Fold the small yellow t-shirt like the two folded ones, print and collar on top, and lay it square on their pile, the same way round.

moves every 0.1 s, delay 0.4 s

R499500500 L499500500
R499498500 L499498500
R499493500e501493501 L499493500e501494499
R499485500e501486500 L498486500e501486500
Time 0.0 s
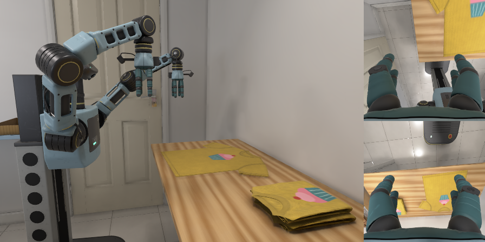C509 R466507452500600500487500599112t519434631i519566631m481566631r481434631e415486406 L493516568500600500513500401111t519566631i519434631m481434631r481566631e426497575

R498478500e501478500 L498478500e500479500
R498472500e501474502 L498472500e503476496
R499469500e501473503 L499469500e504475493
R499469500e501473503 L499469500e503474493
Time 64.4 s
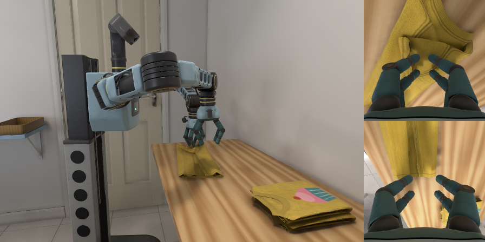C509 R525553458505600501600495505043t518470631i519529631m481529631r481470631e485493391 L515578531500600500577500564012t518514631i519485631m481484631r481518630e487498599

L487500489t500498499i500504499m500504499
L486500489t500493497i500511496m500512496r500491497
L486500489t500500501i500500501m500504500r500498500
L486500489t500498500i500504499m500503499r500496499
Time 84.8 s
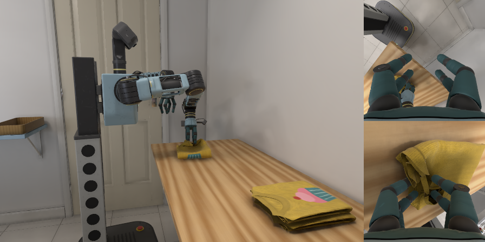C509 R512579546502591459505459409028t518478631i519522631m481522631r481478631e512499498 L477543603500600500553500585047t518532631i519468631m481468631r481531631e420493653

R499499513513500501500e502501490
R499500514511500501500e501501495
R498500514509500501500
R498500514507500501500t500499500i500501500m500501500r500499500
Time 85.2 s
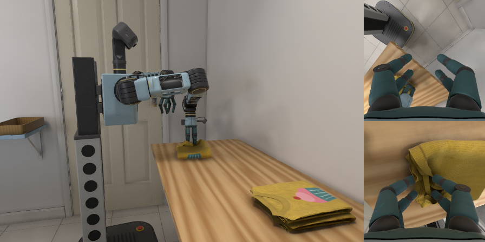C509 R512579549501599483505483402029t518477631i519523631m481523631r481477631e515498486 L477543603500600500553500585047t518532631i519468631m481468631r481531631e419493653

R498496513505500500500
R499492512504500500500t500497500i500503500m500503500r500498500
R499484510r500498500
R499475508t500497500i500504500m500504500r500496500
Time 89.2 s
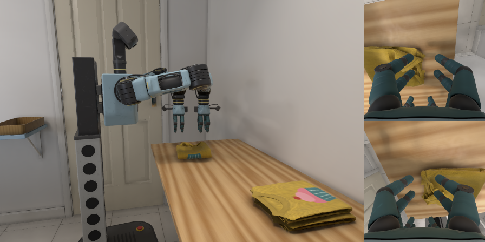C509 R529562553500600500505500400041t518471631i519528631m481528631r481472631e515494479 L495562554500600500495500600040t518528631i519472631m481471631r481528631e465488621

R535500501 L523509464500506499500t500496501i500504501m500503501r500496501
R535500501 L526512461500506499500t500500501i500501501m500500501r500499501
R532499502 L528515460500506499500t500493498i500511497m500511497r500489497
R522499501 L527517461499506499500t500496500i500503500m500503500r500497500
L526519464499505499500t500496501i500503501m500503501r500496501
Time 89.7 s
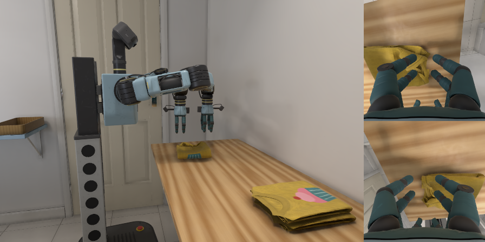C509 R537562553499600500505500400041t518471631i519528631m481528631r481472631e515495481 L499563547499600500499500600027t518522630i519479630m481478630r481521630e470490612

L522520471i500500502m500501502
L517520478500502499500t500496500i500503501r500497501
L511519487t500495500i500504500m500504500r500497500
L505517495t500495500i500504500m500505500r500497500
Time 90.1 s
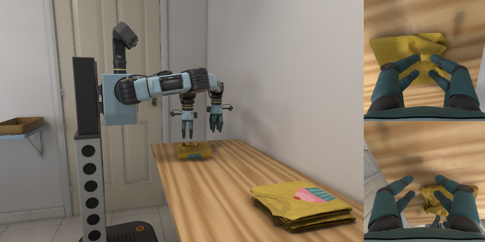C509 R546562554499600500505500400041t518471631i519528631m481528631r481472631e515497485 L508568534499600500506500600017t518518630i519484629m481483629r481515629e475495601

L500514501t500494498i500509497m500509497r500490497
L497509505t500499500i500501500m500503500r500499500
L493505509
L490502512r500503501
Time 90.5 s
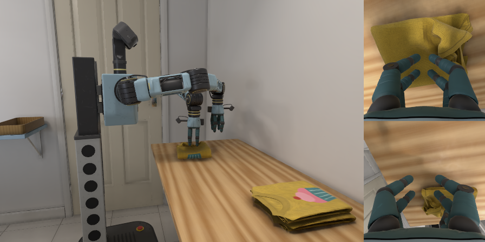C509 R547562553500600500505500400041t518471631i519528631m481528631r481472631e515497485 L515576525499600500509500600011t518514631i519486631m481485631r481514631e477502588

L487501515
L486500516
L485499517
L485499517
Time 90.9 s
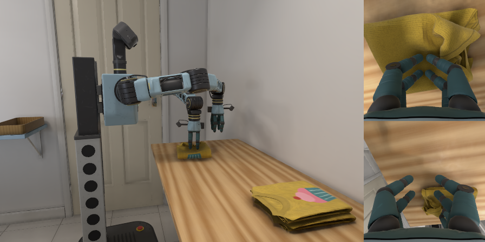C509 R547562553500600500505500400041t518471631i519528631m481528631r481472631e515497485 L514579527500600500509500600006t518512631i519489631m481489630r481511631e477502591

L485499517
L486498517
L486498517
L485498516
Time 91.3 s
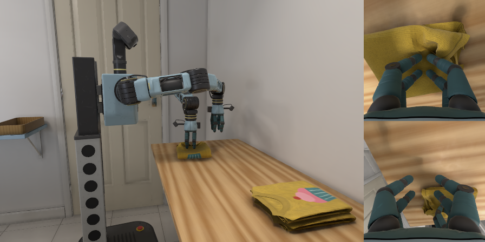C509 R547562554500600500505500400041t518471631i519528631m481528631r481472631e515497485 L509579533500600500509500600007t518512631i519488631m481488631r481511631e476500598

L485498516
L485498516
L486498516
L486498516
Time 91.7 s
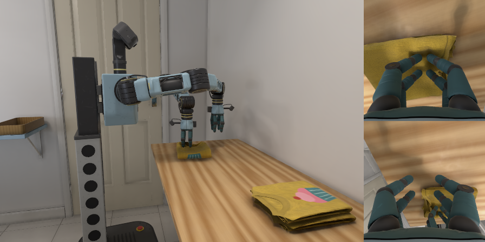C509 R547562554500600500505500400041t518471631i519528631m481528631r481472631e515497485 L505579538500600500509500600008t518512631i519488631m481488631r481511631e474498605

L485499515
L485499514
L486500512
L487499511m500499500r500501500
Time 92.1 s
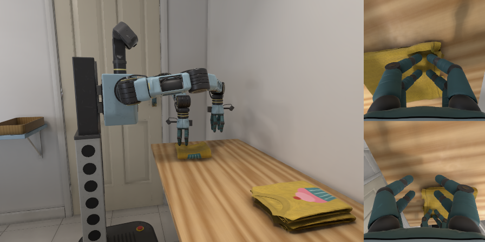C509 R547562554500600500505500400041t518471631i519528631m481528631r481472631e515497485 L500578544500600500509500600008t518512631i519488631m481488631r481511631e472496611

L489498509
L491496508t500503500i500497500m500497500r500504500
L493489506500498500500r500503500
L495482505500496500500t500506500i500494500m500494500r500506500
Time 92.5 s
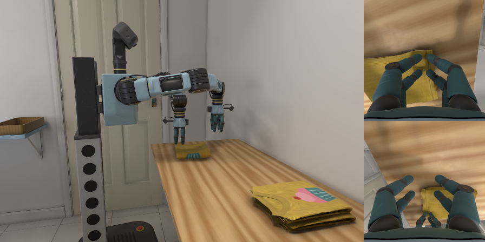C509 R547562554500600500505500400041t518471631i519528631m481528631r481472631e515497485 L495578549500600500509500600008t518512631i519488631m481488631r481511631e469495616

L498473505500494500500r500504500
L501468506500492500500t500505500i500495500m500494500r500505500
L503465510500491500500t500504500i500496500r500504500
L505467511500492500500
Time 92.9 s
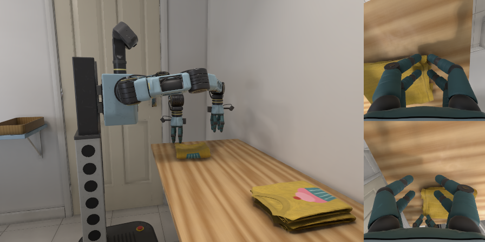C509 R547562554500600500505500400041t518471631i519528631m481528631r481472631e515497485 L492576552500600500508500600013t518514631i519486631m481486631r481514631e467493619

L504477509500495501500
L502488504
L500496501
hold
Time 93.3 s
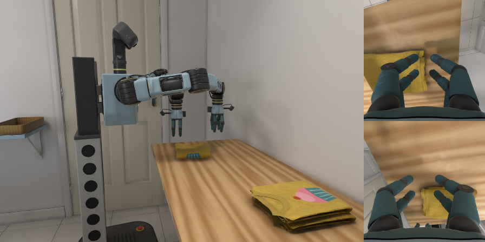C509 R547562554500600500505500400041t518471631i519528631m481528631r481472631e515497485 L493566554501600500500500600023t518520631i519481631m481480631r481519631e465489622

hold
hold
B498495501
B496486503
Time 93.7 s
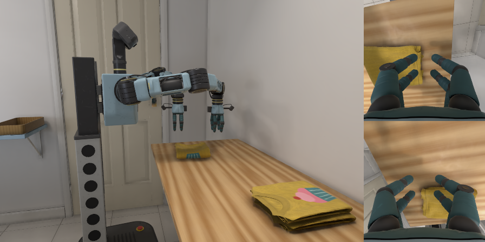C509 R547562554500600500505500400041t518471631i519528631m481528631r481472631e515497485 L494560556500600499495501600026t518521631i519479631m481479631r481521631e463487624

B493474506
B490464508
B487455509
B485448511
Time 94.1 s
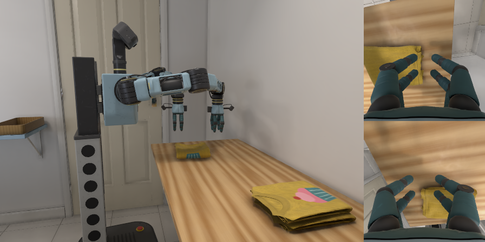C509 R547562553500600500505500400041t518471631i519528631m481528631r481472631e515497484 L494561556500600499495501600026t518521631i519479631m481479631r481521631e463487623

B484442513
B483437514
B482434514
B481433514
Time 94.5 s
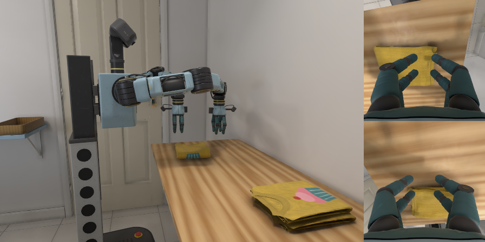C509 R548562537500600500508500400041t518471631i519528631m481528631r481472631e517497466 L494560537500600499492500600026t518521631i519479631m481479631r481521631e461487604

B482435514
B483437514
B484441513
B485447512
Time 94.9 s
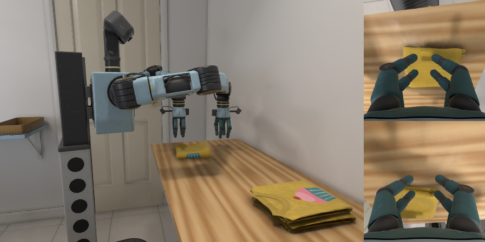C509 R549562517500600500512500401041t518471631i519528631m481528631r481472631e521497449 L496561516500600499489501599026t518521631i519479631m481479631r481521631e460487584

B487455510
B489463508
B492473506
B495484504
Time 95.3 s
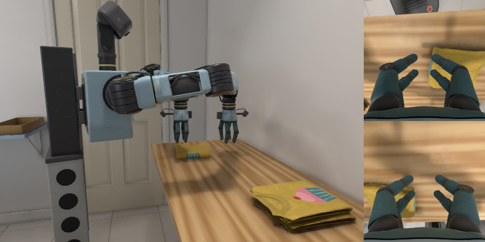C509 R551562495500600500516500401041t518471631i519528631m481528631r481472631e526497426 L498560492500600500485500599026t518521631i519479631m481479631r481521631e460487558

hold
hold
hold
hold
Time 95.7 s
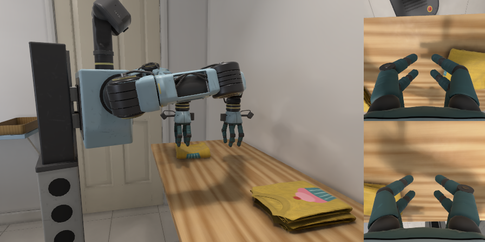C509 R553562483500600500518500402041t518471631i519528631m481528631r481472631e529497412 L499560478500600500482500598026t518521631i519479631m481479631r481521631e460487543

hold
hold
hold
hold
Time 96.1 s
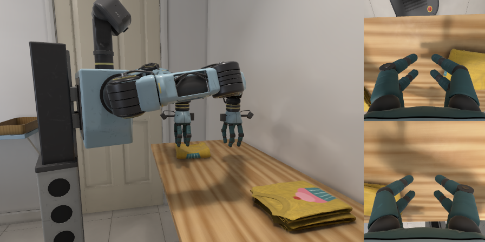C509 R553562484500600500518500402041t518471631i519528631m481528631r481472631e529497411 L499561479500600499482501598026t518521631i519479631m481479631r481521631e460487541

R492501505503501500500t500501500i500499500 L499502506503501500500m500499500r500501500
R485503510507502501500i500498500m500498500r500502500 L499504512507502501500t500501500i500499500
R480505513510503501500i500499500m500499500r500501500 L499506516510503501500
R479506514510503501500t500501500i500499500 L499507517511503501500m500499500r500501500
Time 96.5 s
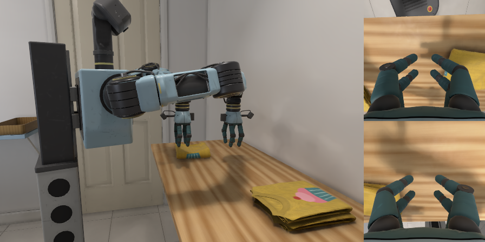C509 R553562483500600500518500402041t518471631i519528631m481528631r481472631e529497410 L499560478500600500482500598026t518521631i519479631m481479631r481521631e460487541

R479506514510503501500t500501500i500499500m500499500r500501500 L499507517510503501500i500499500
R479506514510503502500 L499507517510503501500t500501500i500499500m500499500r500501500
R480506514511503502500t500505499i500493499m500493499r500507499 L499507517510503501500
R479506514511503502500t500501500i500499500m500499500r500501500 L499507517511503501500i500499500m500499500r500501500
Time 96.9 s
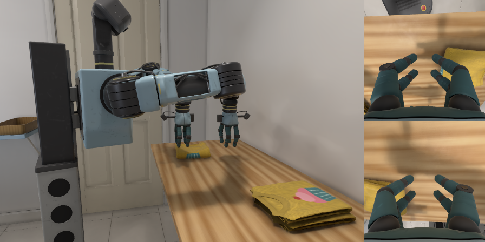C509 R547563487499600509515509402039t518472631i519527631m481527631r481473631e530498408 L499562483499600509485491598027t518522631i519478631m481478631r481522631e460486540

R479505514511503501500t500505499i500494499m500493499r500507499 L499507517511503501500
R479505514510503501500t501500500i500501500m500501500r500499500 L499506517511503501500t500501500i500499500m500499500r500501500
R479506515510503501500 L499506517511503501500
R479506515510503502500t500499500i500501500m500502500r500498500 L499507517510503501500i500499500m500499500r500501500
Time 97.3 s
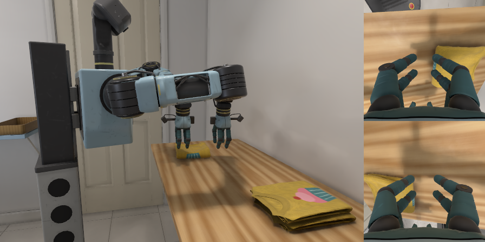C509 R540566493498598522512522403032t518475631i519524631m481524631r481476631e531500406 L499565490498598521489479597029t518523631i519478631m481477631r481523631e461486539

R479506514511503502500 L499507518510503501500
R481505513510503501500 L499507516510503501500
R486504509507502501500 L499504511
L499502505504501500500
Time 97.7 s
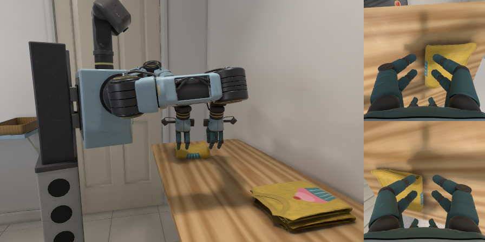C509 R534567498498595532508532406032t519476631i519524631m481524631r481476631e531501405 L499567496498595532493468594030t518524631i519477631m481477631r481523631e462485537

hold
hold
hold
R499508504499500499500 L498508503499500500500
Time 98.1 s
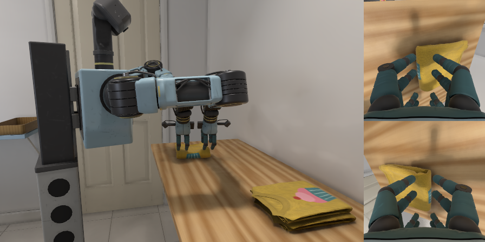C509 R528569502498591542504542409032t518476631i519524631m481524631r481476631e531503404 L499569501498591542496458591031t518524631i519476631m481476631r481524631e464485535

R498518509 L498517506498500500500
R498524510498500500500 L498524507497500500500
R498524507497500500500 L498524506497500500500
R499520504497500500500 L498520503497500499500
R499516502497501499500 L498516502497500499500
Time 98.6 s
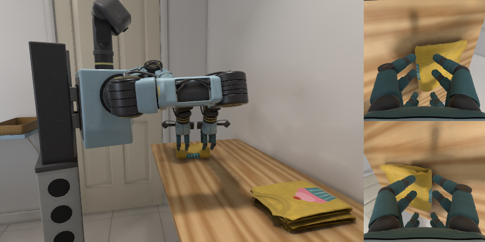C509 R528570503498591542504542409032t518476631i519524631m481524631r481476631e531504405 L499570501498591542496458591031t518524631i519476631m481476631r481524631e464485535

R499512502 L499512502
R499509502t500502499i500496499m500496499r500504499 L499510502
R499507501t500506499i500491498m500491498r500509498 L500507502
R499504500t500509498i500486496m500486496r500514496 L499504501
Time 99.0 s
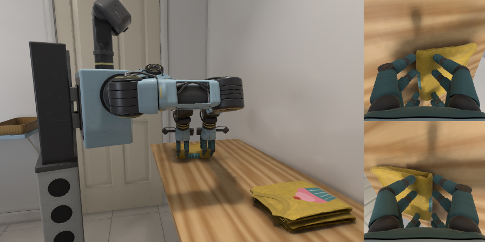C509 R528578506498592539505539408032t518476631i519524631m481524631r481476631e530508410 L499578503498592539496461592031t518524631i519476631m481476631r481524631e464490538

Ri500489497m500489497r500511497
Ri500495499m500494499r500506499
Rt500501501i500500501m500499501r500501501 L499501500i500499500
Rt500499501i500502502m500502502r500498502
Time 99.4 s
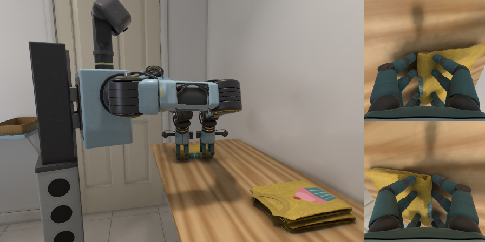C509 R528582507498593537504537407024t518479630i519519630m481520630r481480630e530510412 L499582504498593537496463593031t518524631i519477631m481476631r481524631e464492538

Ri500503502 Lm500499500
Rm500502501
Rt500499501i500502501r500499501 Li500498500
Rm500502501r500498501
R499500500 Lt500498499i500501500m500501500r500498499
R499501500501500500500t500499501i500503501m500503501r500497501 L499501500501500500500t500491497i500512497m500512497r500486496
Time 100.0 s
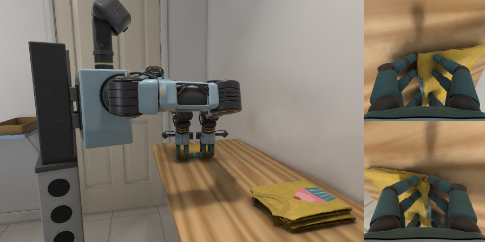C509 R528583506499593537504537407017t518482630i519515630m481515630r481485630e530510412 L499583504498593537496463593031t518524631i519477631m481477631r481524631e464492539

L499502500502500500500t500483494i500524491m500524491r500475490
R500501500502500500500t500499500 Lt500477490i500535482m500534482r500465482
R499501499t500502500i500498500m500498500r500502500 L499500499502500500500t500479490i500531482m500531482r500469482
R499501499502500500500t500507498i500490497m500490497r500510497 L499500499502500500500t500484493i500522487m500526485r500473485
Rt500513495i500481492m500481492r500519492 L499501499i500523487m500527485r500473484
R499501500502499500500t500520490i500471484m500470484r500530484 L499501500502500500500t500483492i500523486m500527484r500472483
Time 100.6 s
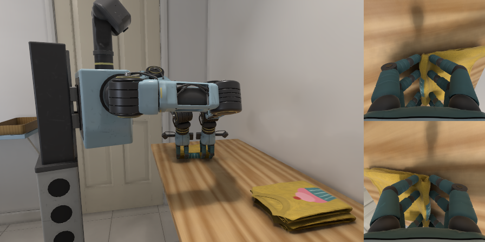C509 R528583507499592538504538408020t518481631i519518631m481518631r481483631e530510412 L499583505498592538496462592001t518511627i519493626m481490627r481510627e464492538

R499501500t500522488i500469480m500468480r500532479 L499501500t500482492i500525485m500528483
R499502501502500500500i500473482r500532479 L500502501502500500500t500482491r500471482
R500503501 L500503501i500525484
Lt500481490i500526483m500529482r500470481
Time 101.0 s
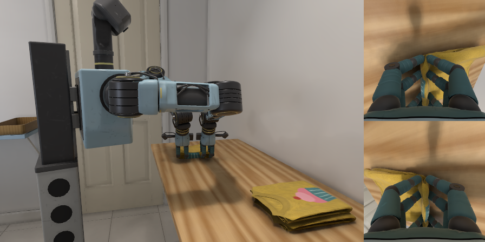C509 R528583507498592540504540408001t518490629i519507627m481510629r481489629e530510411 L499583504498592540495460592001t518510627i519493626m481490628r481510628e465492537

hold
R499502500500500500500
hold
hold
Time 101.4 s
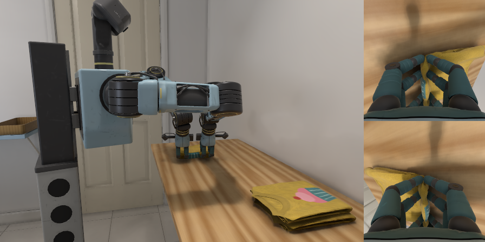C509 R528584507498591542504542409000t518491628i519506627m481509628r481489629e530511411 L499584505498591542495458591001t518510628i519493627m481490628r481510628e466493536

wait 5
R500495501e500495502 L499495502
R500489503499500500500e499491505 L499488504499500500500e495491503
R499482505498500500500e499488507 L499482505498500500500
R498477506497500500500e498489508 L498477505
R498475505497500499500 L498476505498500500500
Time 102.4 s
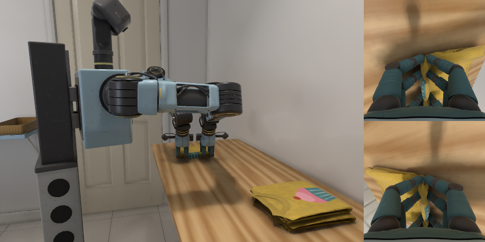C509 R528583507498591542504542410000t518491628i519506627m481509628r481489629e530511411 L499584505498591542495458591001t518510628i519493627m481491628r481510628e466493536

R499474505497500499500 L499474505497500500500
R499473505497500500500 L499473505497500500500
R499472505497500500500 L499472505497500500500
R499472504497500500500 L499472505497500500500
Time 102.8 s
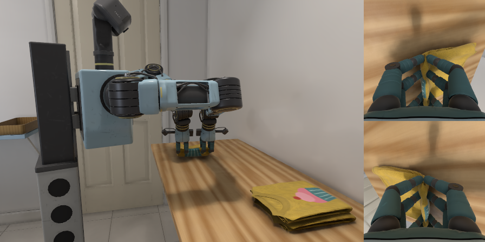C509 R528578509498592540504540408000t518491628i519506627m481509628r481489629e530508412 L499578506499592540495460591001t518510628i519493627m481491628r481510628e463489538

R499472503497500500500 L499473504497500500500
R499474503496500500500 L499475503497500500500
R499475503m500470480 L499476502497500500500
R499478502497500499500 L499478502497500500500
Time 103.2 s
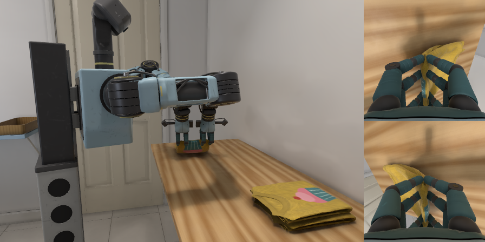C509 R528567511498593536504536407000t518491628i519506627m481509628r481489629e528502415 L499567509499593536495464593001t518510628i519493627m481490628r481510628e457483543

R499481501497500499500 L499480502
R499487501 L499487501498500500500
R499493500
L500498499500500500500
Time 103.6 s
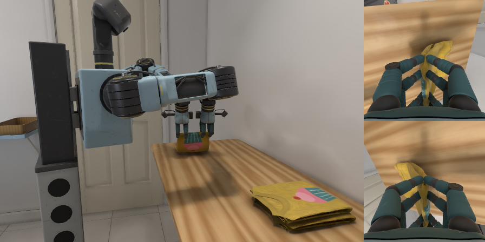C509 R528559512498595533504533406000t518491628i519506627m481509628r481489629e527498418 L499559510499595532495468595001t518510628i519493627m481490628r481510628e452480546

hold
hold
hold
hold
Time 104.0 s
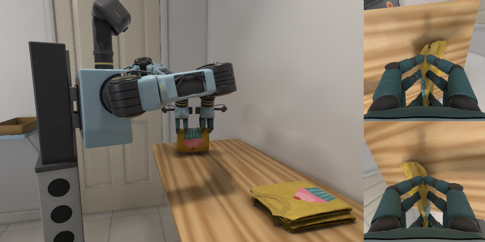C509 R527555512499595531504531405000t518491628i519506627m481509628r481489629e526497419 L499556510499595530495470595001t518510628i519493627m481490628r481510628e450480547

R500493498 L499493499499501500500
R500486497499501500500 L499487499
R500480497498502500500 L499481499498502500500
R499478496498503500500 L499478499498503500500
R499477496498503500500 L499476500498503500500
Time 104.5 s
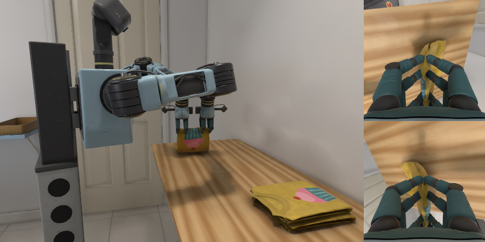C509 R527555512499595531504531405000t518491628i519506627m481509628r481489629e526497419 L499555510499595531496469595001t518510628i519493627m481490628r481510628e450479547

R499476495498504500500 L499475500498504500500
R500474495498505500500 L500475500499505501500
R500473495498506500500 L500473500498506501500
R500471495498507500500 L500472501498507500500
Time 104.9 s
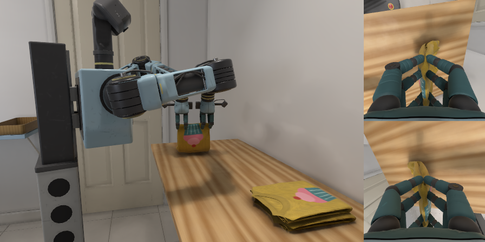C509 R528549511500596529502529404000t518491628i519506627m481509628r481489629e526494419 L499549510500596529498471596001t518510628i519493627m481490628r481510628e448478547

R499471495497508500500 L499471503498508500500
R499471494497509500500 L500472504498509500500
R499472494497510500500 L501472505498510501500e489493502
R500474493498511501500 L502474505498511500500
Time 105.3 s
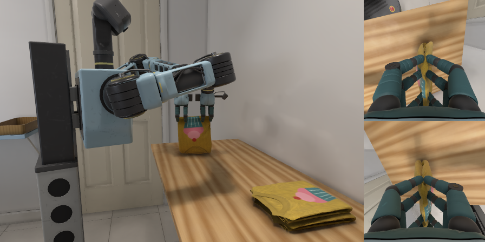C509 R528539510502596526495527404000t518491628i519506627m481509628r481490629e525488418 L499539510501597526505474596001t519510628i519493627m481490628r481510628e444475549

R500476493498511501500 L501476504498512500500m500530481
R500478493498512500500 L502479505498512500500
R499481494498512500500 L502481505499512501500
R499484494499512500500 L503485505499512501500r500470481
